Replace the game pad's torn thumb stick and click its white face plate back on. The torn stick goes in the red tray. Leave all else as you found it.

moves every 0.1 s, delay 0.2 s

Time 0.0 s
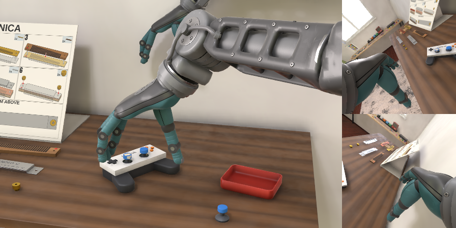C521 R497578550501600500402501521096t515488623i521606624m504606625r487607622e608520529 L487587435500600500598500478096t515512623i521394624m504394625r487393622e561523354

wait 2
Li501500500r500511501
Li502500500m501500500r500542494
Lm502500500r502564467
Lr503552448
Li501500500r503524455
Lr501503475
Lr500500492
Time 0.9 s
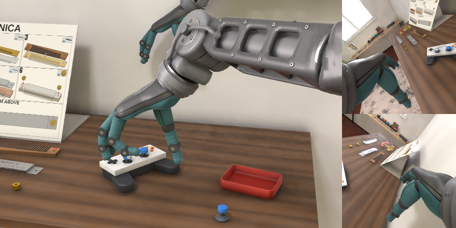C521 R497578550501600500402501521096t515488623i521606624m504606625r487607622e608520529 L487587435500600500598500478096t515512623i523394624m506394625r489457592e561523354

Lr500500496
hold
Ri501500500r500489501
Ri502500500m501500500r500458494
Rm502500500r502436467
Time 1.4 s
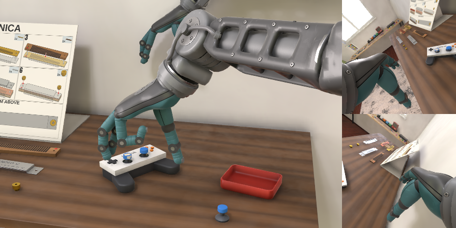C521 R497578550501600500402501521096t515488623i521606624m504606625r487606622e608520529 L487587435500600500598500478096t515512623i524395624m506394625r490460566e561523354

Rm502500500r503449447
Ri501500500r502477457
Rr501496478
Rr500499493
Rt500501500i500499500m500499500r500500495 Lt500499500i500501500m500501500
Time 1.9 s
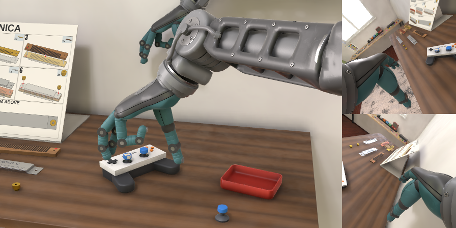C521 R497578550501600500402501521096t515488623i523605624m506606625r490540573e608520529 L487587435500600500598500478096t515512623i524395624m506394625r490460566e561523354

R501500495500499500500t500506502i500494502m500497501r500501496 L500499505500501500500t500490501i500508501m500510500
R503499488500498500500t500523504i499486503m500488501r500500497 L499498512500504500500i500508501
R506499475500495500500t500511503i500494502m500496501r500500499 L497495525500508500500i500507501m500505500
R508498462500492499500t501524502i500489501m500490500r500500498 L496492538500512500500t500498500i500502500
R510497453500491499500t500489498i501506498m500503499r500500501 L496490548500515500500i500501500m500501500
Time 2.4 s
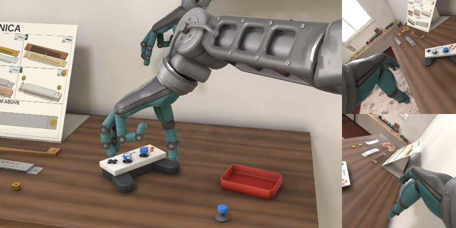C521 R498578547501600500402501519082t515500626i523596627m506599626r490540566e609521528 L487586438500600500597500475086t515503624i524402625m506403625r490460566e560523355

R510497450500490499500 L495490551500516500500
R511497448500490499500r500500501 L495490551500516500500
R511497449500490499500 L495490552500516500500e475492533
R512497448499490499500 L495490551501516500500e475489534
R511497449499490499500 L494489551501515500500e477487536
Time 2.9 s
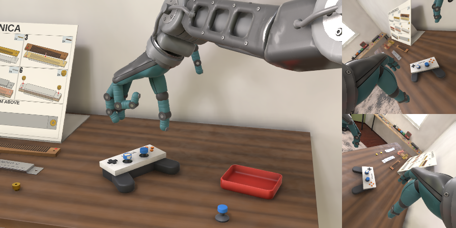C521 R503577521502600501400502502092t515493625i524600625m506601625r490540566e616522523 L485581464500600500586500449084t515503624i524404625m506404625r490460566e550522370

R510497452500490499500 L495490549500515500500
R509498456500491499500 L496491546500514500500
R508498465499493500500 L497493535501511500500
R505499478499496500500 L498495523501507500500e488488517
R503500489500498500500 L499498511500504500500e490492508
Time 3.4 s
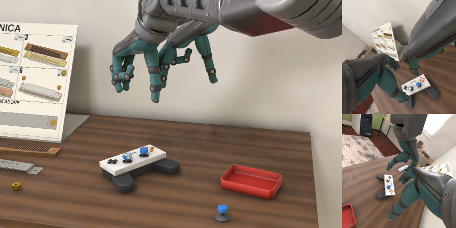C521 R509575496503600501401503484093t515492624i524601625m506601625r490540566e619524517 L482576490500600500569500428084t515502624i524404625m506404625r490460566e538515389

R500500495500499500500 L499498504
hold
L500500500
hold
hold
hold
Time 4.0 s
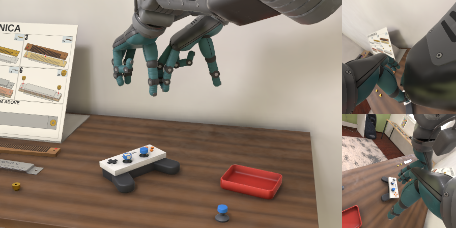C521 R510575491503600501402503481093t515492624i524601625m506601625r490540566e620524515 L482575494500600500565500424084t515502624i524404625m506404625r490460566e535511394

R500502501 L500502500
R500507501e500508499 L500507500e500507500
R500514500e500516499 L500515500e500516500
R501522499e500521499 L500522500e500521500
R500526500e500521500 L500526500e501521501
R500526500e500521500 L500525500e501521501
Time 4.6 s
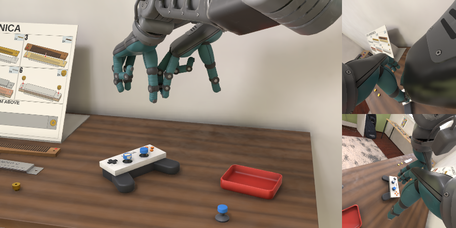C521 R510579492503600501402503481093t515492624i524601625m506601625r490540566e620527515 L482580494500600500565500424084t515502624i524404625m506404625r490460566e535514394

R500522500e500521500 L500522500e501521500
R500520500e500521500 L500520500e500521500
R500519500e500521500 L500520500e500521499
R500520500e500521500 L500521499e500521499
R500521500e500521500 L500521500e500521500
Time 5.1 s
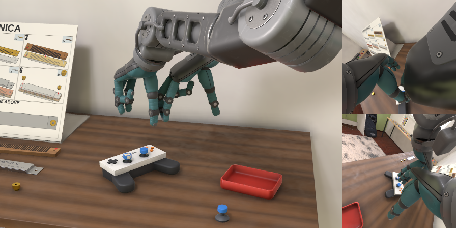C521 R510592492503600501402503481093t515492624i524601625m506601625r490540566e620539515 L482592494500600500565500424084t515502624i524404625m506404625r490460566e535526395

R500521500e500521500 L500520500e500521500
R500520500e499521500 L500520500e500521500
R500517500e500521500 L500517500e499521498
R500511500e500517500 L500511500e499517498
hold
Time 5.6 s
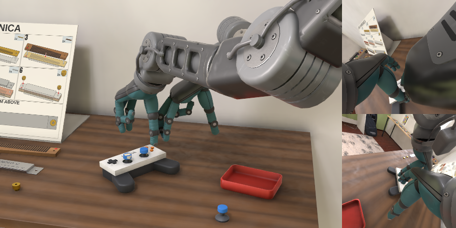C521 R510603492503600501402503481093t515492624i524601625m506601625r490540566e620550515 L482603494500600500565500424084t515502624i524404625m506404625r490460566e535537395

hold
hold
hold
hold
R501505500 L501506500500499500500t500494500i500505500m500505500
R501512499499499499500 L503512499e498499500
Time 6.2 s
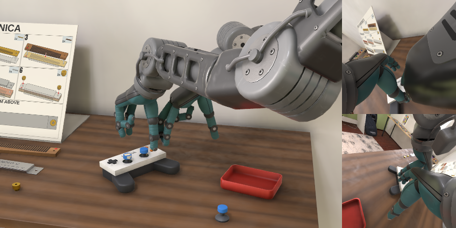C521 R510605492503600501402503481093t515492624i524601625m506601625r490540566e620554515 L482605494500600500565500424084t515502624i524404625m506404625r490460566e535541394

R502520499 L503519499t500494500m500505500e495496501
R500524499 L500523499t500494500i500504500m501505500e494494504
R501523500 L500521500t500494500i500505500m501505500e496495506
R502518501 L500516500t500494500m500505500e497497505
R504515501 L500509500t500495500i500505500m500505500e497497503
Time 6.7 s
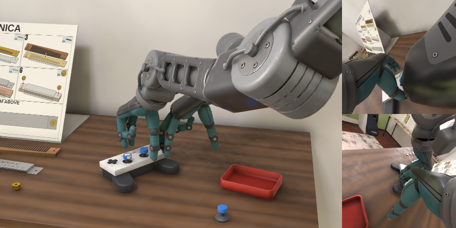C521 R510612491504600500402504480093t515492624i524601625m506601625r490540566e620554515 L482612494500600500566500425071t515496624i523409625m506410625r490460566e533540395

R506515501 L500505500t500495500i500505500m500505500e497497502
R509518501m500502501 Lt500495500i500505500m500499500e498498501
R511520501501500497500 Lt500496500i500499500m500498500
R511520501m500502503 Lt500496500m500498500
Lt500493500i500505500m500505500
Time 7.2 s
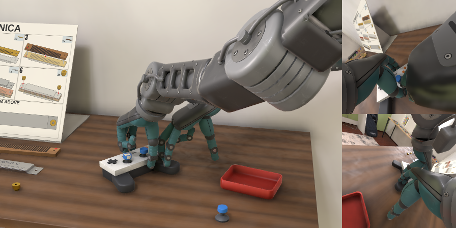C521 R510617492500600500402500480093t515492624i524601625m507600623r490540566e621554514 L482617494499600500566500425057t515487624i524416625m507415625r490460566e532538397

Ri499499501 Lt502473495i499516499m499515498r500499498
Rm499501504 Lt504457485i498525496m499524494r500500497
Rm499500505 Lt505452481i498527495m499525493r500500497
Lt505451479i498529494m499527492r500500497
L501500499r500500497
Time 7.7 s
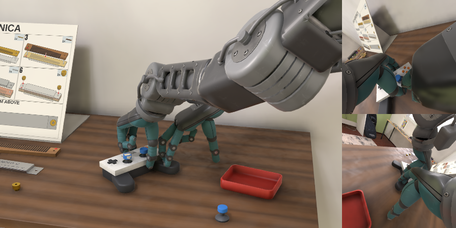C521 R511618492496600500402496480095t515492624i524602625m507602623r490540566e623554514 L482617494500600500566500425052t515483624i524416626m506416625r490460564e532538397

Ri500498500m499500504 L502500499r500500497
Rm499500504 Lm500527492r500500497
hold
Lr500499498
Ri500501500m499501504
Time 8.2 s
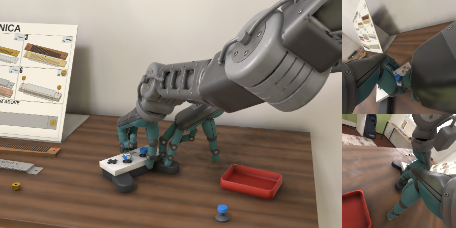C521 R511618492496600500402496480094t515492624i523600626m507601625r490540566e623554514 L482617494500600500566500425051t515482624i523416625m506416625r490460559e532538397

R508520501 L502498499
R509522501 L502494499r500499498e495498495
R510523501 L501490499e491496493
L501487499e491496492
Rm498500504 L502491496t508454478i497531493m499521494r499499499e493497493
L502491498t509452477m499514497
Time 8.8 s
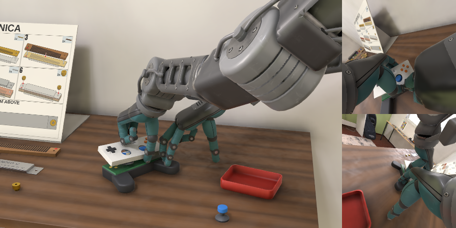C521 R511618492495600500402495480095t515492624i524601626m507603625r490540566e624553514 L482614494499600500566500425037t513477623i524421624m506429622r490458556e530537396

Rm498495504 L501493499500500499500
Rm499492503
Rm499489503
Rm500486503
Rm500484504
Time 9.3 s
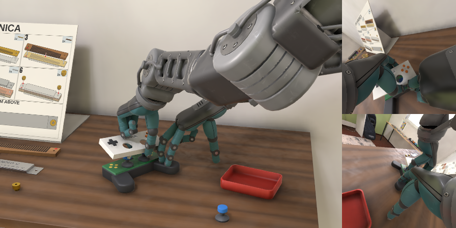C521 R511618492494600500402494480096t515492624i524601625m505611625r490540566e624553514 L482611494500600500566500425036t514478624i524423624m506430622r489457555e528536393

Rm500482504 Lt504471491i498516498m500507499
Rm500481504 Lt500497500i500502500m500501500
Rm500479503 Lt500502500i500498500m500498500
Rm500478503 Lt500503500i500496500m500496500
Rm500477503 Lt501510499i500491501m500490501r500501502
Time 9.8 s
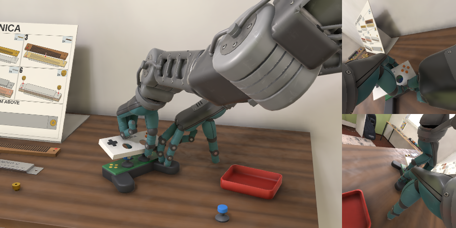C521 R511618492494600500402494480096t515492624i524601626m506610624r490540566e624553514 L482611494500600500566500425040t513481624i524422624m506430623r489457555e528536393

Rm500476503 Lt502523499i500477501m500475502r500501505
Ri500502499m500475503 L502501499i500484501m500477502
Rm501474503 Lt501512500r501501505
Ri500503499m501473503 Li500503500m500497500r501501505
Rm501472502 Lt500499501r500501505
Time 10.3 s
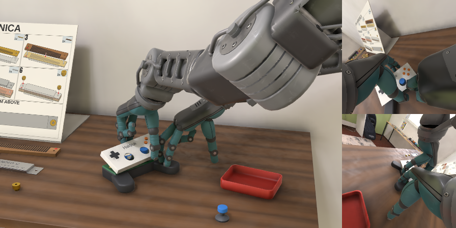C521 R510618492494600500402494480096t515492624i524600626m506608624r490540566e623553514 L482611494500600500566500425084t515502624i524402626m506405625r489458560e528536393

R512517500m500471502 L503498499
R511509499m500470502 L503492499
R509497499m500470502 L502490499r500500501
R504481499m500475501 L502492499
R497471499i500499500m500489500 L501496499
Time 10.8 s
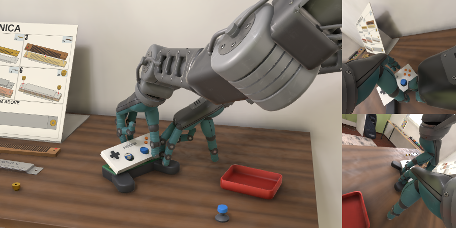C521 R511617492497600500402497480091t515492624i524602625m506595626r490540566e623554514 L482608494500600500566500425083t515502624i524404626m506404625r490460565e528536393

R492472500m500514500
R496484500m500522500
R500494499m500521499
hold
hold
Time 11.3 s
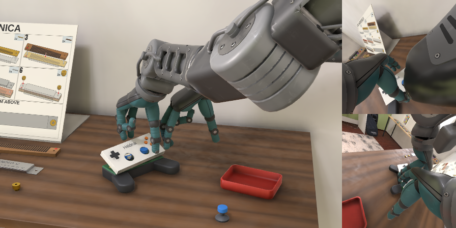C521 R510606492504600501402504481090t515492624i524601625m507594626r490540566e620554515 L483606494500600500566500425083t515502624i524404626m506404625r490460566e527536392

hold
hold
R500500500
hold
L499501501
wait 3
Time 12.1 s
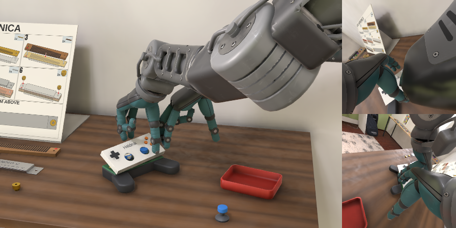C521 R510606491504600501402504480094t515492624i524601625m507601625r490540566e620554515 L482607494500600500566500425083t515502624i524404626m506404625r490460566e527536392

R501500503500503501500
R502499508500506501500 L500501499501499501500
R504498512500510501500 L500501497504499504500
R505497515500514502500 L499502495507498507500
R505497514500513502500 L499502493510498510500
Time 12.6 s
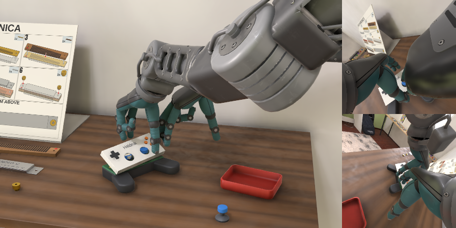C521 R511606494503600500401503486094t515492624i524601625m507601625r490540566e621554514 L482607494499600501566502425083t515502624i524404626m506404625r490460566e527536392

R504499511500510502500 L500502493512497511500
R502499506500506501500 L500502493512497512500
L499503493512497512500
R500500501 L498503494512497511500
L499502494511497510500
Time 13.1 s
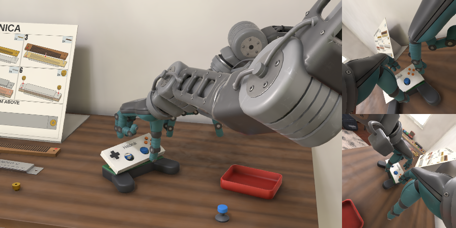C521 R512605499500600500400500504094t515492624i524601625m507601625r490540566e626554509 L481607491480596520567528431083t515502624i524405626m506404625r490460566e535544382

L500502495508498508500e524513497
L500502497505499506500e517508499
hold
L500500500501500501500
hold
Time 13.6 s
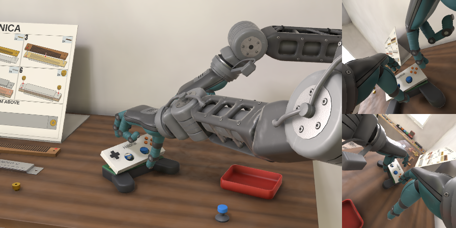C521 R512605499500600500400500504094t515492624i524601625m507601625r490540566e626554509 L480608489466588533564547439083t515502624i524405626m506404625r490460566e547551379

hold
hold
L498505501500500501500t500496500i500503500m501505500
L497509503
L499508503t500496500i500503500m500505500
L499504502t500496500i500503500m500505500
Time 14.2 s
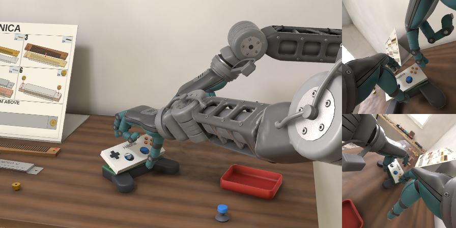C521 R512605499500600500400500504094t515492624i524601625m507601625r490540566e626554509 L480609489465588533563548439081t515501625i524405626m506405625r490460566e549551380

Lt500496500i500503500m500505500
Lt500496500i500503500m500505500
L500500501t500496500i500503500m500505500
Lt500496500i500503500m500505500
Lt500496500i500503500m500505500
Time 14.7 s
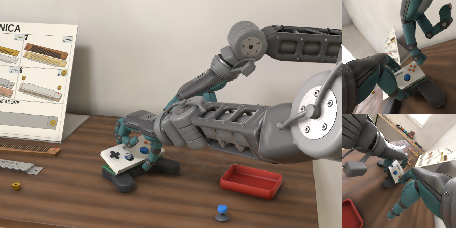C521 R512605499500600500400500504094t515492624i524601625m507601625r490540566e626554509 L479611490465587533563548440068t515495625i524410626m506414625r490460566e550552382

Lt500496500i500504500m500505500
Lt500496500m500505500
Lt500501500i500504500m500501500
Li500504500
Li500504500m500499500
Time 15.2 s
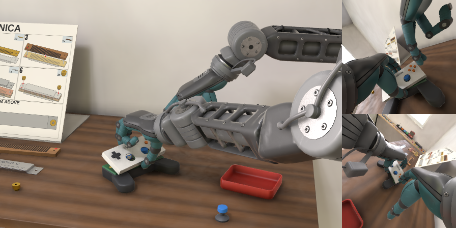C521 R512605499500600500400500504094t515492624i524601625m507601625r490540566e626554509 L479611490465587533563548440058t515490625i524415626m506420625r490460566e550552382

Li500505500
Li500505500
Lt500499500i500500499m500501500
Lt501481498i499508499m500509498r500500499
Lt503461492i498517497m499518495r500500497
Lt505448482i497526494m499525491
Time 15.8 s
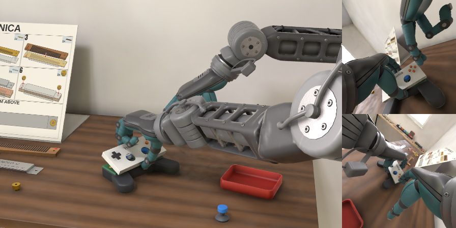C521 R512605499500600500400500504094t515492624i524601625m507601625r490540566e626554509 L479611490465587533563549440057t515492625i524421626m506419626r490460566e550552382

Lt504450483i498526494r500500497
Lt505449481i498529492m499527490r500500497
hold
Lr500500497
hold
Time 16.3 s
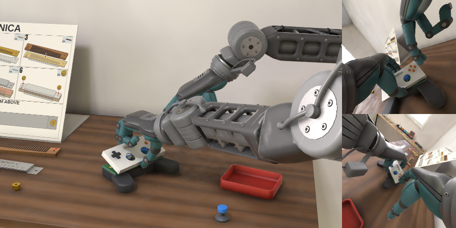C521 R512605499500600500400500504094t515492624i524601625m507601625r490540566e626554509 L479611490465587533563548440051t515487624i524421625m506421625r490459562e550552382

Lt504449481m500527491r500499497
Rt500503500i500496500m500497500
Rt500512500i500486500m500488500 L500495500
L499489500r500499498
Rt500510500i500487500m500488500 L498484500498500498500
Rt500511500i500487500m500488500 L498483501494501494500
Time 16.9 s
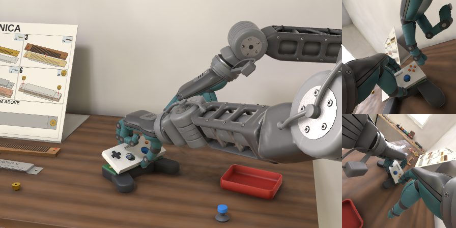C521 R512605499500600500400500504085t515497625i523596625m507597625r490540566e626554509 L479610490465587533563548439051t515488625i524422625m506422625r490459558e550552382

Rt500512500i500487500m500488500 L498488502490502490500
Rt500510500i500495500m500488500 L498496501487503488500
Rt500509500i500495500m500495500 L499500501486504486500
Rt500503500m500496500 L497501501486504486500
Rt500503500 L489500497487504487500
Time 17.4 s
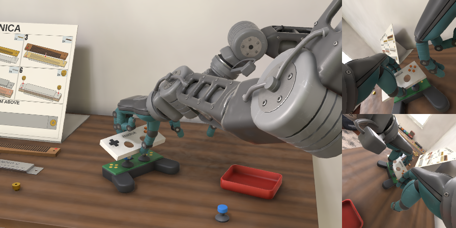C521 R512605499500600500400500504047t515514625i524576625m507577625r490540566e626554509 L479604491477595522567532433051t515488625i524422625m506422625r490458556e536545380

Rt500502499m500497499 L480501491488503488500
R494500498500501500500t501512497i500495499m500494498r500501498 L468500482492502491500
R487499495500502500500t500501500i500500501m500501500r500501500 L459500476496501495500
R473499489500504500500i500501501m500502501r500500501e473505499 L454500471e484484497
R460499484499505500500e457505509 L453500471
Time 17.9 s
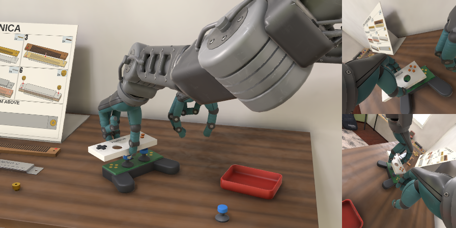C521 R512605499500600500400500505035t515522624i524572625m506571624r490540565e625554509 L471605486498600501566502425051t515488625i524422625m506422625r490458556e522533386

R451499483500506500500e446503513 L454500473
R449499482500507500500e444500506 L459500476
R453499482500507500500e447496502 L470500482
R457499483500506500500e452493502 L481500488
R470500490500504500500e464493504 L491500495
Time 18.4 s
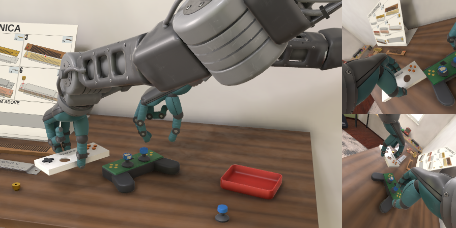C521 R491605491501600500401501514038t515521624i524573626m507573625r490540566e603556511 L448605471500600500566500425051t515488625i524422625m506422625r490458556e516526386

R482500494499503501500e479495504
R493503497e490497504
R498505499500500500500e496498506
R500504500e498498505
hold
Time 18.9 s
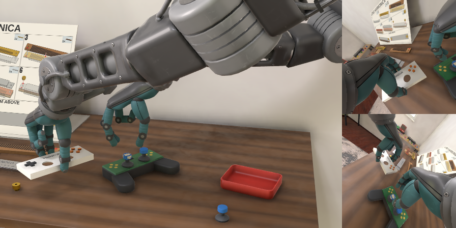C521 R477605486500600500402500522038t515520625i524573626m507573625r490540566e586553512 L442605468500600500566500425051t515488625i524422625m506422625r490458556e515524388

hold
hold
R500507500t500504500i500494500m500496500
R501513500500500501500t500506500i500493500m500495500
R501516500i500493499m500495500
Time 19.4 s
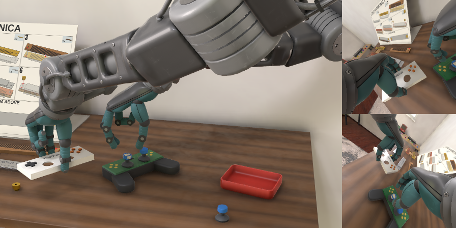C521 R477606486500600500402500521037t515521625i524573626m507573625r490540566e586553514 L442605468500600500566500425051t515488625i524422625m506422625r490458556e515524388

R501514500t500505500i500492499m500495500
R500509500t500504500m500495500
R500504500t500505500i500495500m500495500
Rt500505500i500496500m500495500
Rt500505500i500496500m500495500
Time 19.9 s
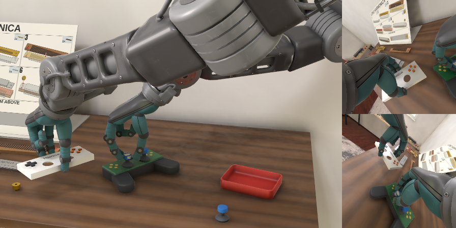C521 R477613486500600500402500521020t515528625i524561625m506565625r490540566e586553512 L443605468500600500566500425051t515488625i524422625m506422625r490458556e515524388

Rt500505500i500497500m500494500
Rt500501500i500501500m500494500 Lt506449481r500499500
R500501500t500504499i499498499m500498499
R500501500t501511496i499494498m499496497r500500497
hold
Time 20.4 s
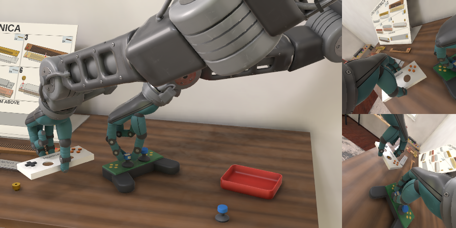C521 R477613486499600500402500521012t515532625i524559626m507559626r490540566e586553512 L442605468500600500566500425051t515488625i524422625m506422625r490457556e515524388

Rt501512496m500495497r500500497
Ri499494498r500500497
Rt501512497m500495498r500500497
R500499500r500500497
R500495500r500501497
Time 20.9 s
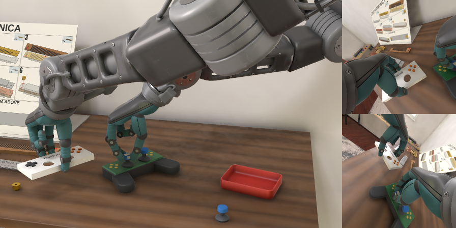C521 R477613486500600500402500521010t515534624i524558625m507559625r490540562e586553512 L442605468500600500566500425051t516488625i524422625m506422625r490457556e515524388

R501491500
R504492500500501500500t501512496i498493498m500494498r500501497
R509496498500503500500t501513496
R523499495500506500500r500501498
R538500492500509500500m499494497
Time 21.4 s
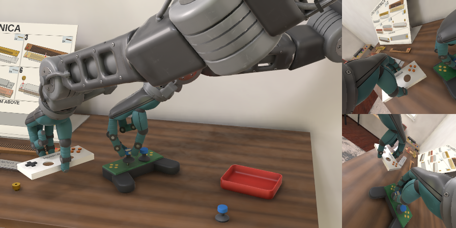C521 R478610486500600500403500523010t515534624i524558625m506559625r490541558e587553513 L442605468500600500566500425051t516488625i524422625m506422625r490457556e515524388

R549501491500511499500t501514495i499492497m499493497r500501499
R553501491500512499500t501516494i499491496r500501499e544505493
R554500490500513500500e545502493
R554500490500513500500i498492497m500492496e545500491
R554501489500513499500e544497488
